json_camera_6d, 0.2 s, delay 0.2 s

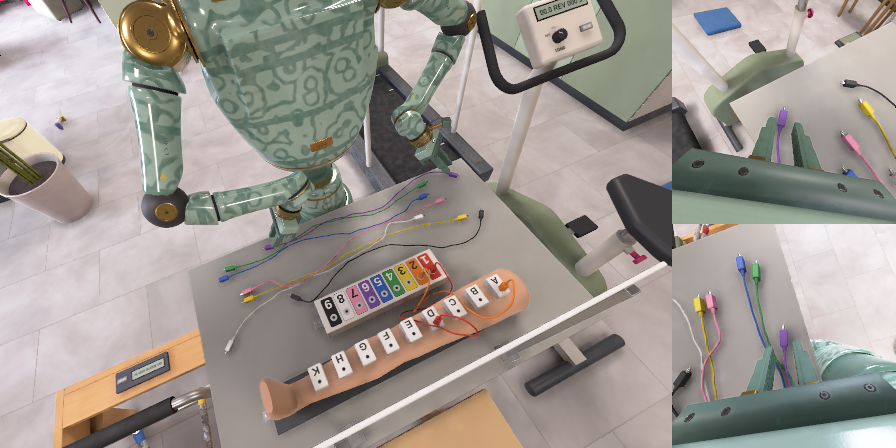R -181 43 925, -39 63 67, -34 -77 53, 25. L 358 -188 1019, 71 58 40, -38 79 -48, 23. Base. Camera 825, -9 -54 -84
{"right": {"position": [-0.181, 0.043, 0.925], "rotation": [-0.855, 0.020, -0.519, -0.342, -0.774, 0.533], "gripper": 0.025}, "left": {"position": [0.358, -0.188, 1.019], "rotation": [0.592, -0.186, -0.785, -0.384, 0.791, -0.477], "gripper": 0.023}, "base": [0.000, 0.000, 0.000]}

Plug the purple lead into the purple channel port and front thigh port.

{"right": {"position": [-0.196, 0.058, 0.941], "rotation": [-0.862, 0.001, -0.507, -0.316, -0.783, 0.536], "gripper": 0.025}, "left": {"position": [0.379, -0.171, 1.032], "rotation": [0.588, -0.162, -0.792, -0.412, 0.783, -0.466], "gripper": 0.023}, "base": [0.000, 0.000, 0.001]}
